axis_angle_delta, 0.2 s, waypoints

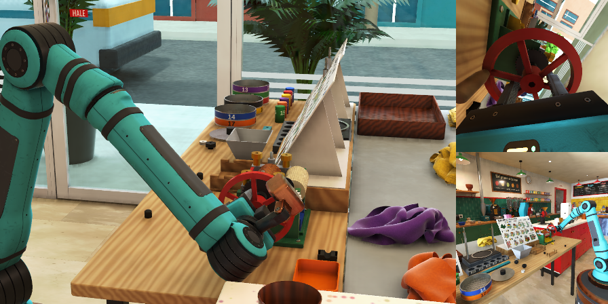R 679 -46 889, 7 100 0, -58 4 81, 54. Base. Camera 775 -1352 1414, -11 95 -30, 99 12 1

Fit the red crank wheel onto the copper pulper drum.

position: 0.2 1.9 0.1; gripper: 1.4
base: 0.0 0.0 0.0
